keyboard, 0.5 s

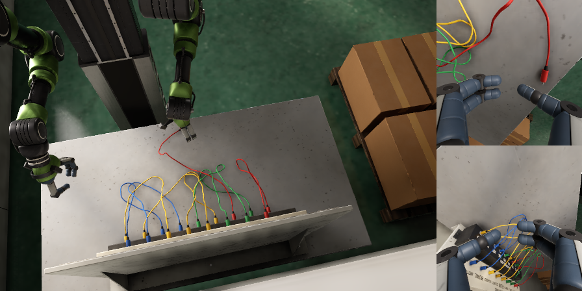R -486 1089 317, 25 97 -5, 15 1 99, 24, tips 0 -21 129, 12 20 131, -12 20 130. L -117 1216 547, 18 96 -19, -45 26 85, 24, tips 0 21 129, 12 -20 131, -12 -20 131. Base. Camera 2153, 0 93 38, 100 0 0

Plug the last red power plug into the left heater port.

L> a26 f25 w49 i13 q5
